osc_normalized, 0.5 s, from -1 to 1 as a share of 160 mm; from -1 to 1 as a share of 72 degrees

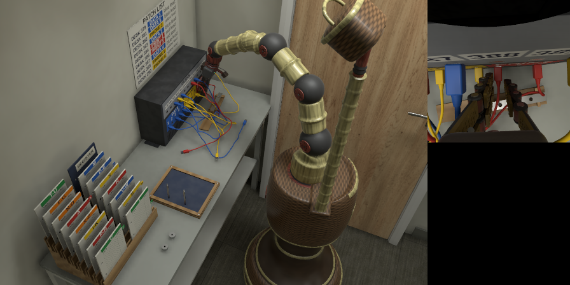R 607 -446 911, 26 -6 -96, -23 -97 0, 19. Camera 166 1292 2308, 15 -69 -71, -98 -22 0

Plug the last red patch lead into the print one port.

[-0.100, 0.025, -0.017, -0.002, 0.011, 0.007, 0.72]
